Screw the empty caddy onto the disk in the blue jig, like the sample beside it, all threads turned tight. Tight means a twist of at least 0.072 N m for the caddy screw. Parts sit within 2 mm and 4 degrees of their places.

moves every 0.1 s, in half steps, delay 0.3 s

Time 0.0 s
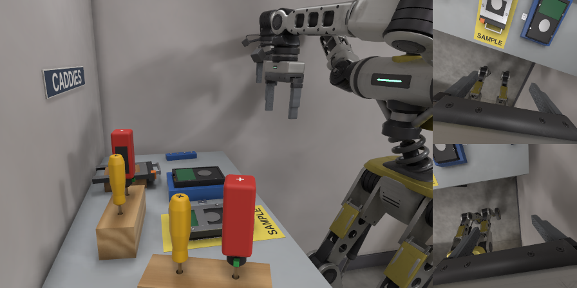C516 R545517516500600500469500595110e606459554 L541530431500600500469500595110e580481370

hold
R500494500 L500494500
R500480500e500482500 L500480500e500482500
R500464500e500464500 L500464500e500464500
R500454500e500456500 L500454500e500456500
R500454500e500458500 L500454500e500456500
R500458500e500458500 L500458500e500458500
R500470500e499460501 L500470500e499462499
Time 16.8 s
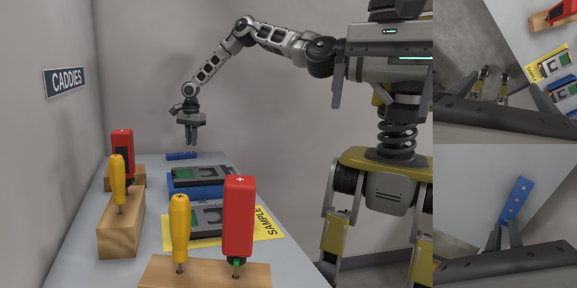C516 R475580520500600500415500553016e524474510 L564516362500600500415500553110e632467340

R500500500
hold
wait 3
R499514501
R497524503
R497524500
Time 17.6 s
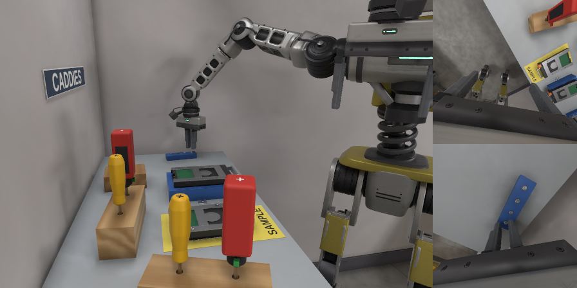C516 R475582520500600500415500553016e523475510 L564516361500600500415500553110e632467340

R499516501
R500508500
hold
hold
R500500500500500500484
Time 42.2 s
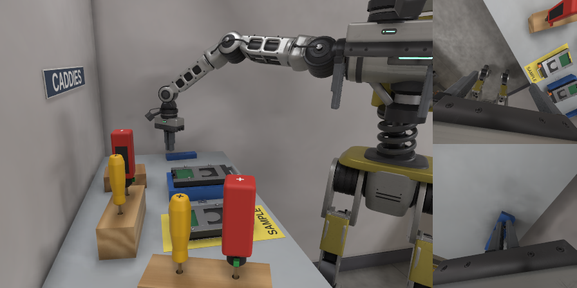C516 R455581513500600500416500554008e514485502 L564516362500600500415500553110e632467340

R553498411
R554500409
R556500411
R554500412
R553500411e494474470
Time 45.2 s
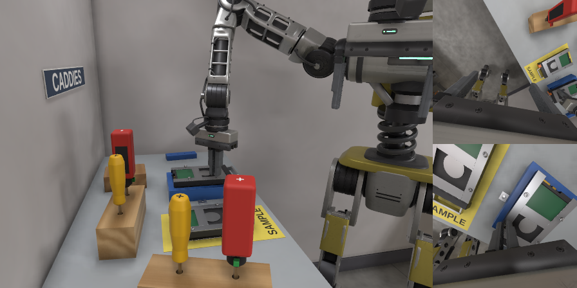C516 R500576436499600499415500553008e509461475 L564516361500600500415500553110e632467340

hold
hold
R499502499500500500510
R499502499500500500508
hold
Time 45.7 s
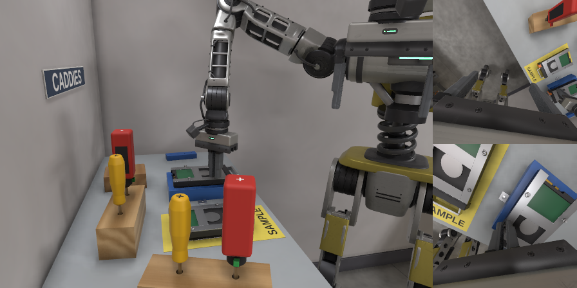C516 R500577436500600499415500553008e509462475 L564516361500600500415500553110e632467340

hold
R500482500
R496450496500502500500
R486426480499510501515
R471420461497520503500e524464508
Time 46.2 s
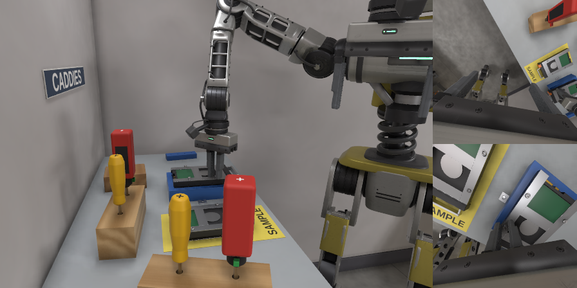C516 R500577435500600499415500553016e509462475 L564516361500600500415500553110e632467340

R457420447497524503513e516472496
R455420441497526503500e512478492
R455418441496528504513e509480486
R453420442496528504500e508480479
R446424444494530506510e506482469
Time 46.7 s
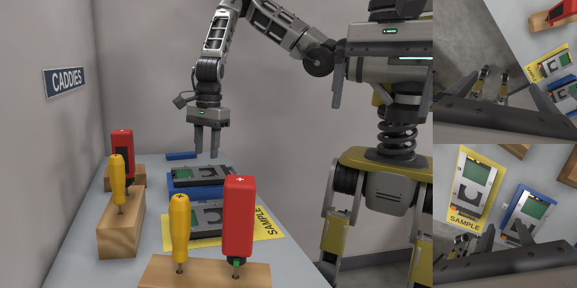C516 R492556426497600497424500566044e514453477 L564516361500600500415500553110e632467340

R438432446494532506500e502488459
R425444447496536507503e490504457
R411460453496538507500e478520454
R402476461496540507500e474530450
R398486465497540508500e474536441
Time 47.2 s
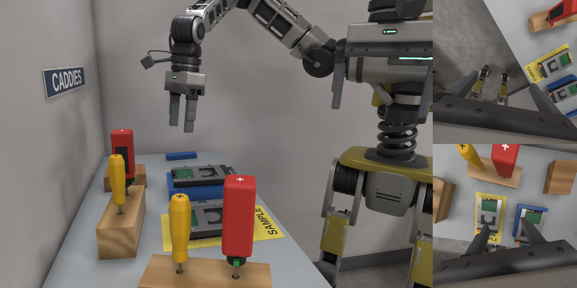C516 R477536411491599494447500585070e516448470 L564516361500600500415500553110e632467340

R404492472498536510500e480536439
R421494478498530510500e483536450
R449496485498520507500e488530470
R479498495
hold
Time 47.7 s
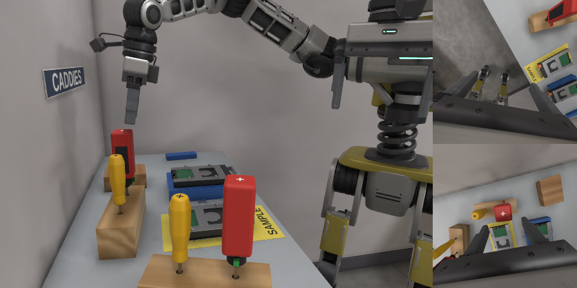C516 R451530401483598497481500598070e510457455 L564517361500600500415500553110e632467340

hold
hold
hold
hold
hold
hold
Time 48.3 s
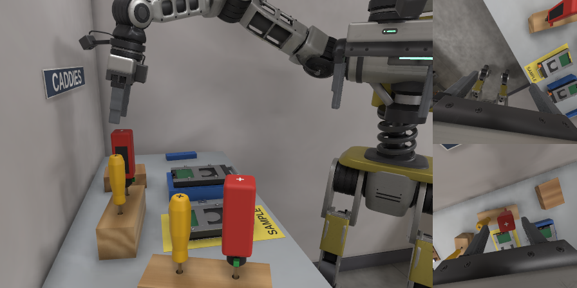C516 R447530400480598497486500599070e508460451 L564516361500600500415500553110e632467340

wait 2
R499532501
R499564501
R499582501
R500582500
R501574501
R500558500
R500532500
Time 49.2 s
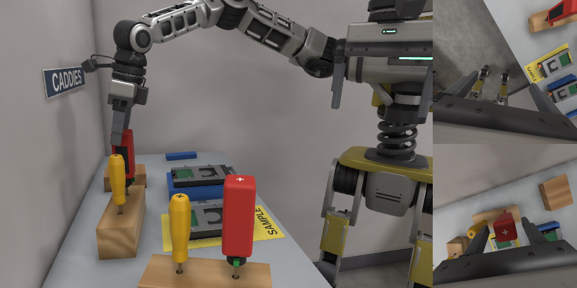C516 R446544400480598498486500599070e506465450 L564516361500600500415500553110e632467340

R500510500
hold
R500498500499500499460
R500500500499500499460
R500500500500500500460
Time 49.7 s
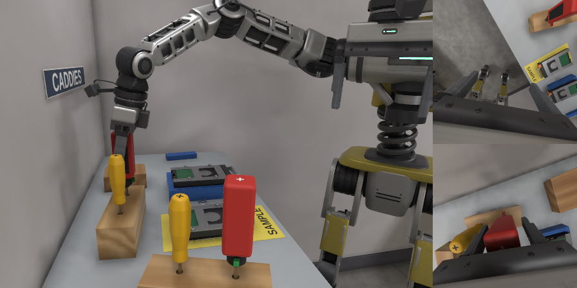C516 R447554401480598498486500599070e504470448 L564516361500600500415500553110e632467340

R500500500500500500460
hold
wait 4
R500470500
R500438500
R501412501e514458512
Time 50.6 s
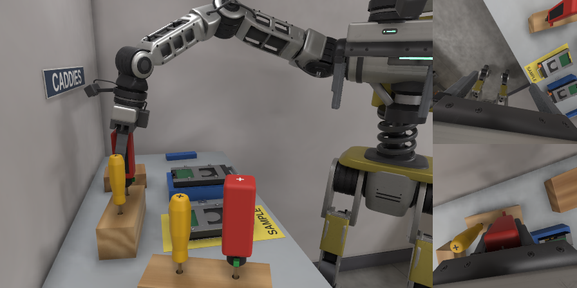C516 R446554400481598497486501599042e504471449 L564516361500600500415500553110e632467340

R507404507
R523420527501500501500
R540446553
R552472572
R559492576e523478597
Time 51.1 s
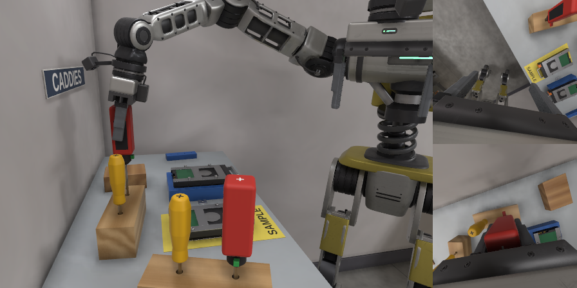C516 R447537401481598497486501599042e507463452 L564516361500600500415500553110e632467340

R560500578e528484593
R563500578e533488590
R565502579e542486584
R563502581e548484576
R562500579e556478568
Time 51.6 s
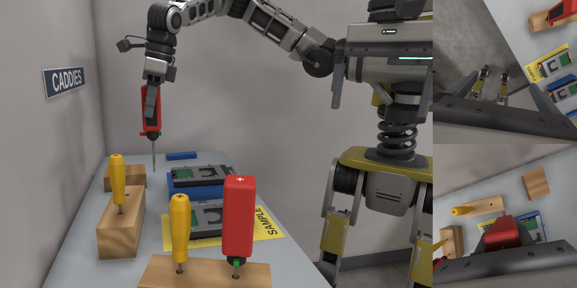C516 R461530419480598497486500599042e513454476 L564516361500600500415500553110e632467340

R562500579e565474559
R562500579e572474555
R562498579e572490561
R559498576e569516572
R552502569e562534574
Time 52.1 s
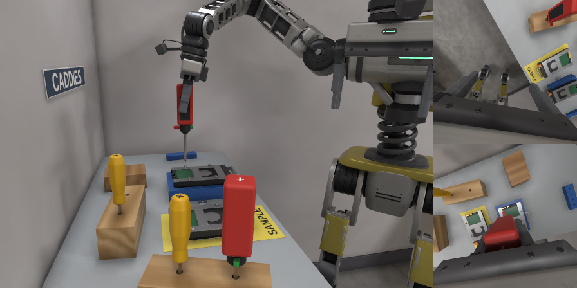C516 R479531441480598497486500599042e528449497 L564516361500600500415500553110e632467340

R534514545e536538552
R517524520e508522520
R506518506e498508504
hold
hold
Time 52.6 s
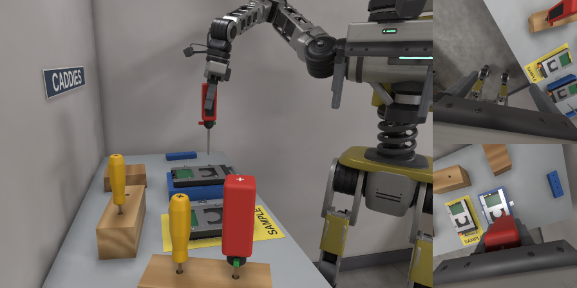C516 R493532459480598497486501599042e545454514 L564516362500600500415500553110e632467340

hold
hold
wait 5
R500512500
R497526500
R497526500
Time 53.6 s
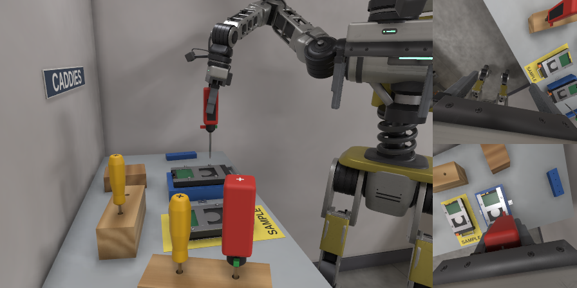C516 R494535459480598497487500599042e545455515 L564516361500600500415500553110e632467340

R500518500
R503514500
R501516501
R500518500
hold
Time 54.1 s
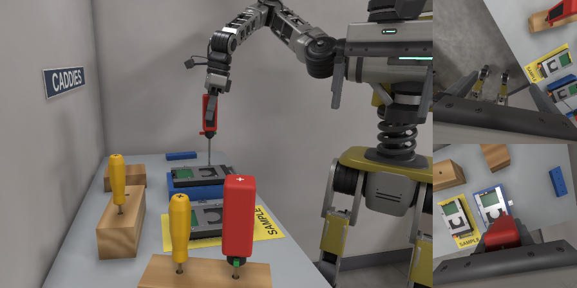C516 R493540459481598497487500599042e543455514 L564516362500600500415500553110e632467340

hold
hold
R500518500
hold
hold
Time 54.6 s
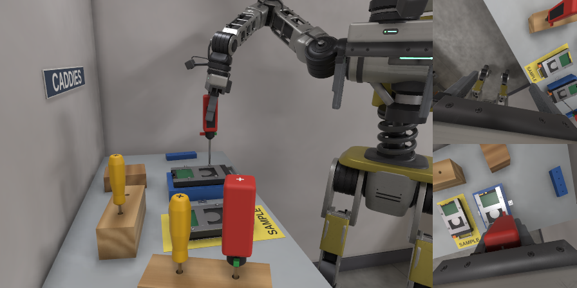C516 R493540459480598497487500599042e542455514 L564516361500600500415500553110e632467340

hold
hold
hold
hold
R501518501
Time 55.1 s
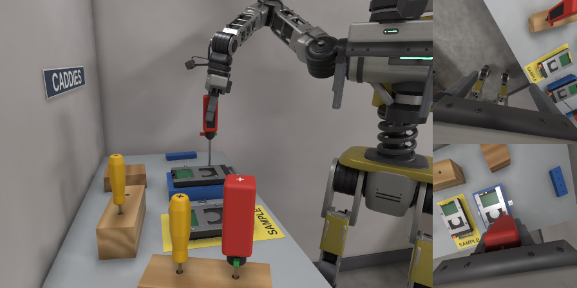C516 R494540459480598498487500599042e542456514 L564516361500600500415500553110e632467340

hold
hold
hold
hold
R500518500
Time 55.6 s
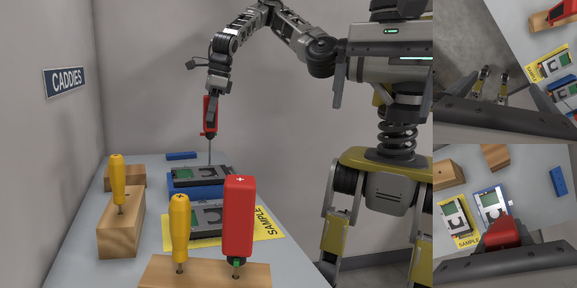C516 R494540459480598497486500599042e542456514 L564516361500600500415500553110e632467340

hold
hold
hold
hold
hold
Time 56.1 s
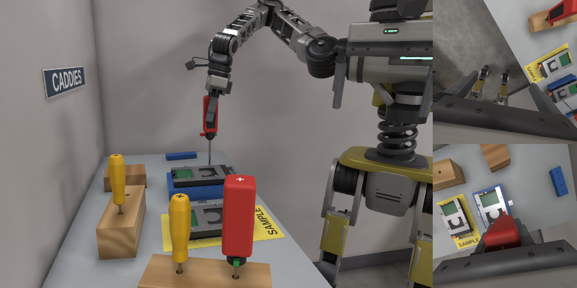C516 R494541459480598497486500599042e542456514 L564516361500600500415500553110e632467340

hold
hold
hold
hold
hold
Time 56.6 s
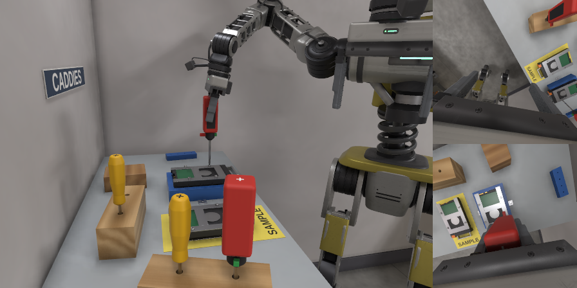C516 R494541459480598497485500599042e542456514 L564516361500600500415500553110e632467340

hold
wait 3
R499506501
R500500503
R501498501499502499500
R500498500500498500500
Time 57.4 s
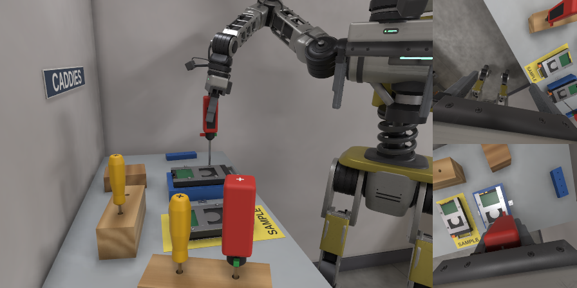C516 R494541459480598497485500599042e542456514 L564516361500600500415500553110e632467340

R500496500500490500500
R501496499501482499500
R501492499501486499500
R500490500
R500490500
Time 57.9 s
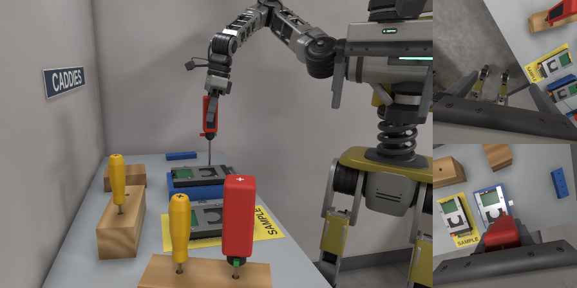C516 R493541459480598496482500598042e543456514 L564516361500600500415500553110e632467340

hold
hold
hold
R505480487500504500500
R508464470500508500500
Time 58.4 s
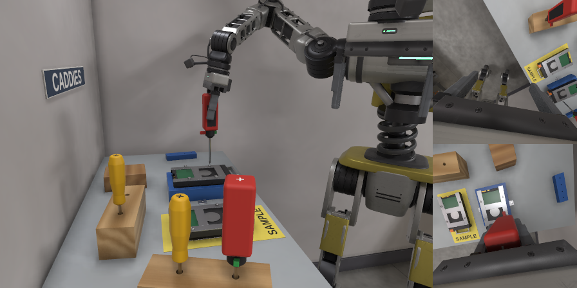C516 R494539459481598496476500597042e543456515 L564516361500600500415500553110e632467340

R514468442500512500500
R517482420500516500500
R517496417499512501500
R517504428
R512510452
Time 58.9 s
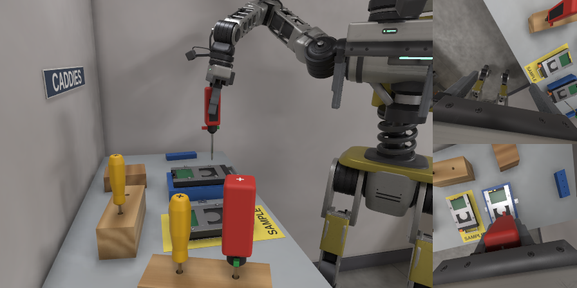C516 R496533450481598497483499599042e540455512 L564516362500600500415500553110e632467340

R508512476
R503508492
hold
hold
R500498500
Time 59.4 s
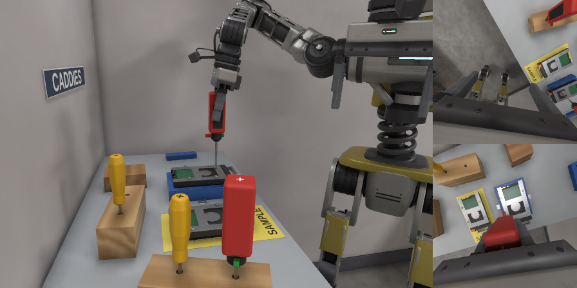C516 R499536436480598497487500599042e527458504 L564516361500600500415500553110e632467340

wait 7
R501508501
R501516501
R501518501
R500514500
R500514500
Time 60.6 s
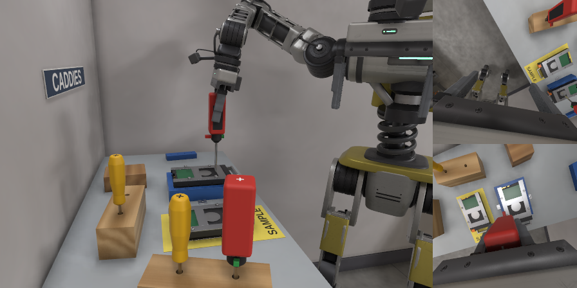C516 R499537436480598497486500599042e526459504 L564516361500600500415500553110e632467340

R500514500
R500516500
hold
hold
hold
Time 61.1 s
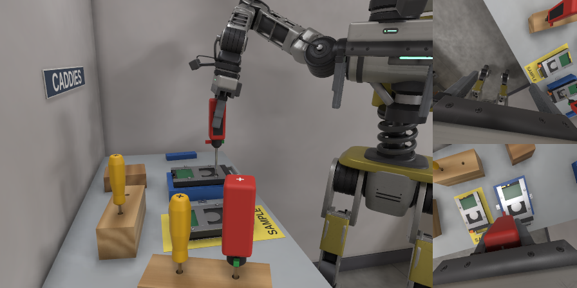C516 R499540436480598497486500599042e525460503 L564516362500600500415500553110e632467340

R499516501
hold
R499518501
hold
hold
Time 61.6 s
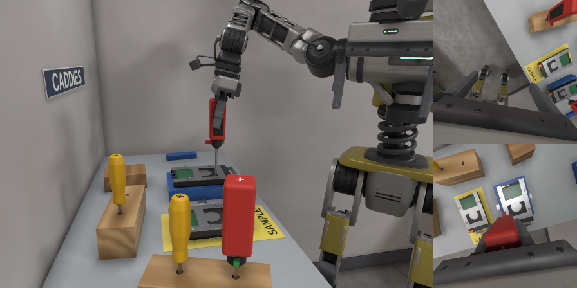C516 R499540436480598497486500599042e525460503 L564516362500600500415500553110e632467340

hold
hold
hold
R500516500
hold
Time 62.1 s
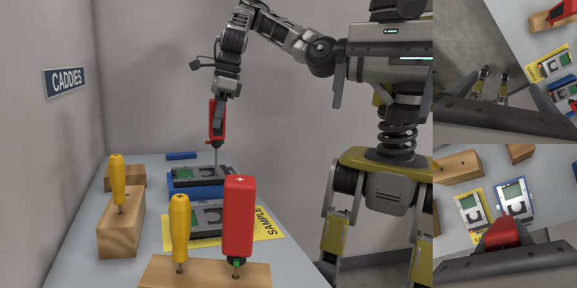C516 R499540436480598497486500599042e525460503 L564516362500600500415500553110e632467340

hold
R500516500
hold
R499516501
hold
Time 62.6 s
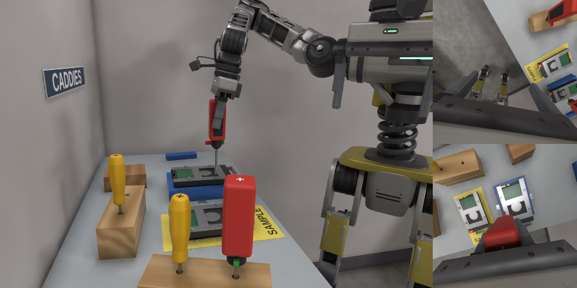C516 R499540436480598497486500599042e525460503 L564516362500600500415500553110e632467340

hold
hold
hold
hold
hold
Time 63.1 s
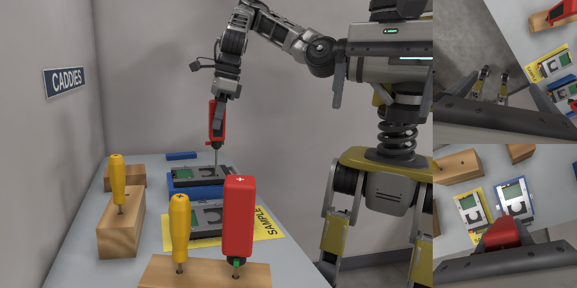C516 R499541436480598497486500599042e525460503 L564516362500600500415500553110e632467340

hold
hold
hold
hold
hold
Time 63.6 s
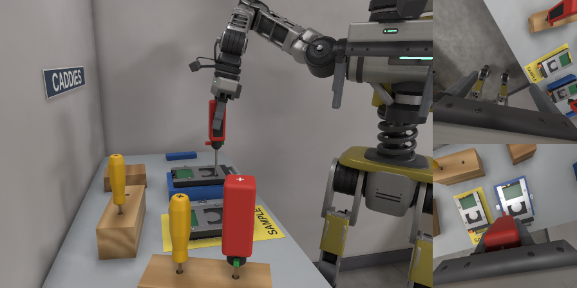C516 R499541436480598497485500599042e525460503 L564516362500600500415500553110e632467340

hold
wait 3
R501506501
R501498501
R501496501500502497500
R501496501500498497500
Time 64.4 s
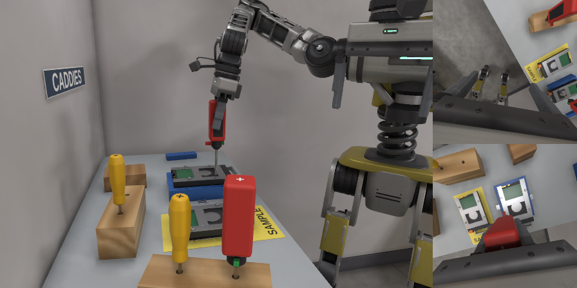C516 R499541436480598497485500599042e525460503 L564516361500600500415500553110e632467340

R501496499501490499500
R501494499501482499500
R503490500
R501490501500496500500
R500492500
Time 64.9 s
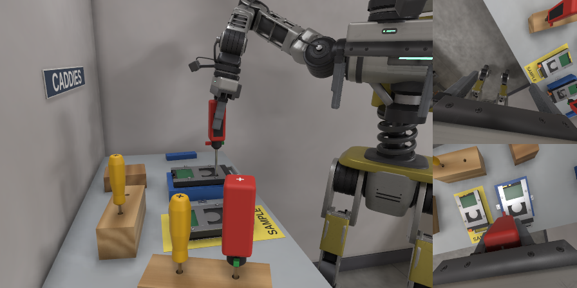C516 R499541436480598496480500598042e525460503 L564516361500600500415500553110e632467340

hold
hold
hold
R490480498500502500500
R476464495500506500500
R454468489500514500500
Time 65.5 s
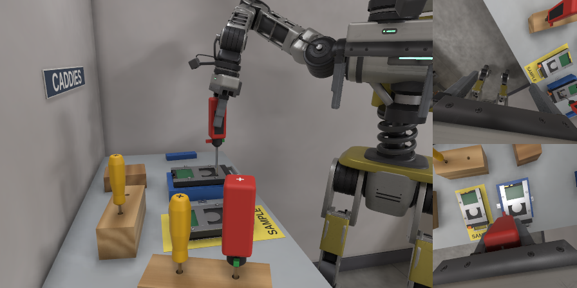C516 R499539436481598495476500597042e526460504 L564516361500600500415500553110e632467340

R434482483500518500500
R430494481500512500500
R439504486
R462510492
R485512495
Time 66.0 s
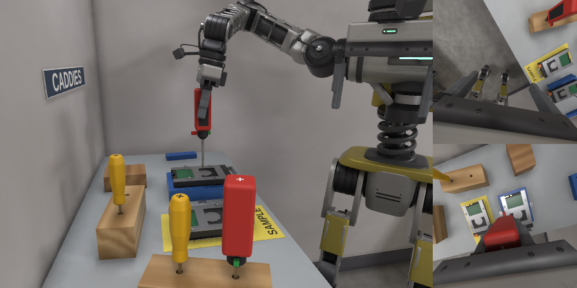C516 R487533433481598498486500599042e523462501 L564516361500600500415500553110e632467340

R496506498
hold
hold
hold
hold
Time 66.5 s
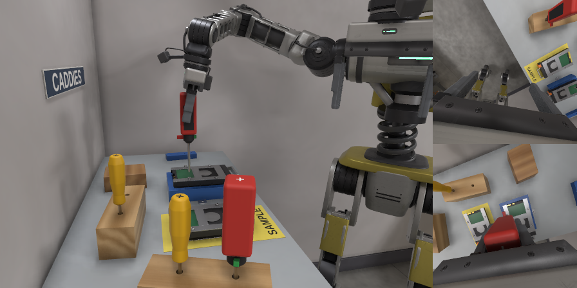C516 R480536432480598498486500599042e518466498 L564516361500600500415500553110e632467340

hold
R501508499
R501518499
R503520500
R501514499
R500514500
R500516500
R500516500
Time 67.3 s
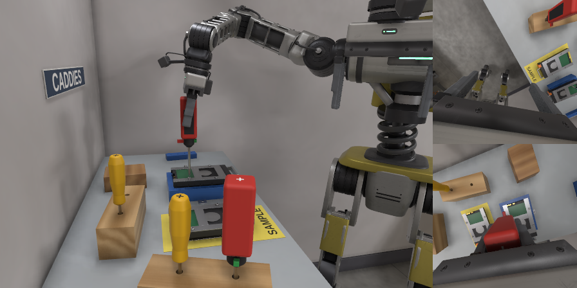C516 R480539432480598498486500599042e517467498 L564516361500600500415500553110e632467340

hold
R500518500
hold
hold
hold
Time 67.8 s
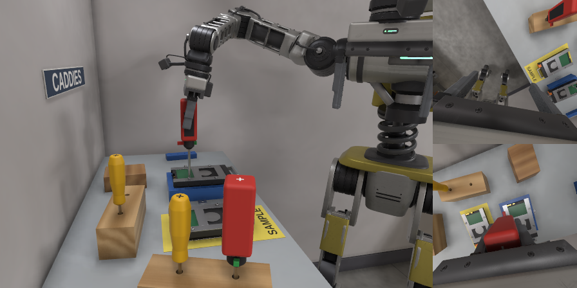C516 R480540432480598498486499599042e516468498 L564516362500600500415500553110e632467340

hold
hold
hold
hold
R500518500
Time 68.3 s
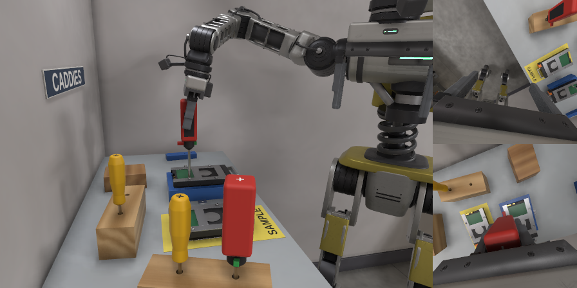C516 R480540432480598498486499599042e516468498 L564516362500600500415500553110e632467340

hold
hold
hold
hold
hold
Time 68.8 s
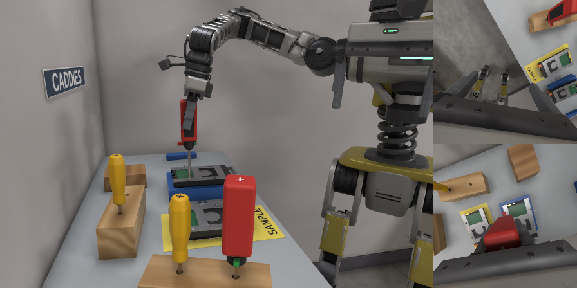C516 R480540432480598498486499599042e516468498 L564516362500600500415500553110e632467340

hold
R501516501
hold
R500516500
hold
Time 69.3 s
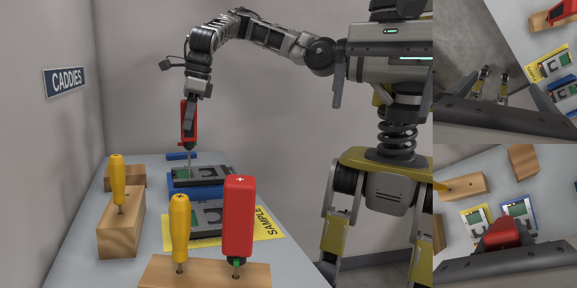C516 R480541432480598498486499599042e516468498 L564516362500600500415500553110e632467340

hold
hold
hold
hold
hold
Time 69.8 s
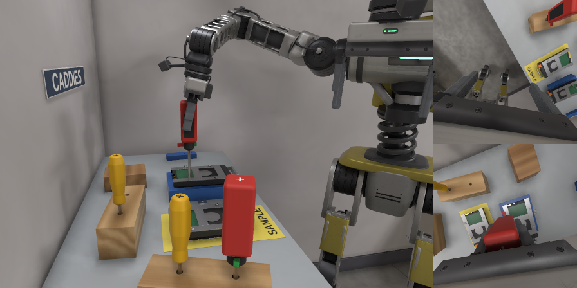C516 R480541432480598498486499599042e516468498 L564516362500600500415500553110e632467340

hold
hold
hold
hold
hold
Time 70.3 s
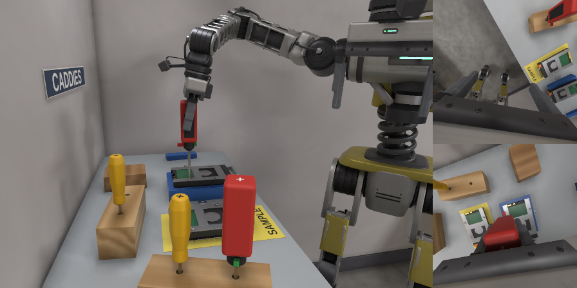C516 R480541432480598497485499599042e516468498 L564516362500600500415500553110e632467340

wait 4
R501506501
R501498501
R500498500499502499500
R500496500499498499500
R501496499499490499500
